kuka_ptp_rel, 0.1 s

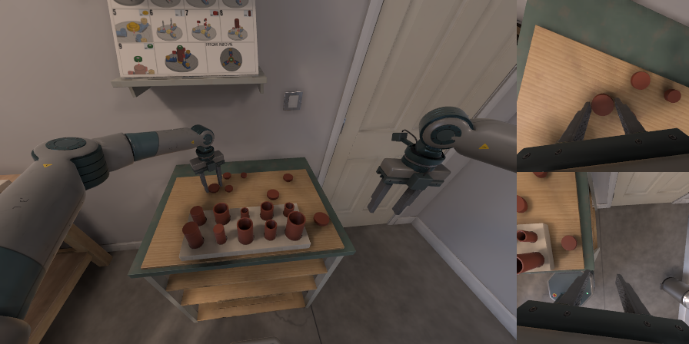R joints 101 79 -90 128 -82 97 -118, 428 -421 183, 0 0 -100, -21 -98 0, 62. L joints 90 21 -104 69 -85 77 -102, 731 136 37, 0 0 -100, 49 -87 0, 57. Torso joints 721. Base. Camera 141 -11 596, 77 -8 -64, -10 -99 0

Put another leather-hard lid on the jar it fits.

L: PTP_REL {A1 -0.01, A2 -0.01, A3 0.01, A4 -0.09, A5 0.01, A6 0.00, A7 -0.08}
L: GRIP(49.2)
